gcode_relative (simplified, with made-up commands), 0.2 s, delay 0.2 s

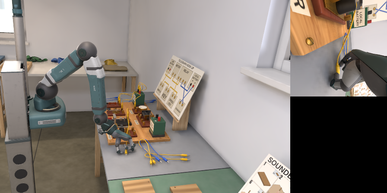R 425 -320 3, 1 -61 -79, 100 -2 3, 14, tips 18 27 106, 18 68 108, 6 43 75. Base. Camera 0 -1443 755, 39 86 -33, 92 -39 7

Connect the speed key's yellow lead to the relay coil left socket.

G91 G1 X0.0 Y0.0 Z-0.6 A0.0 B0.0 C0.0 S12.0
M100 (thumb) -0.5 2.3 0.8
M100 (index) 0.0 -2.5 0.0
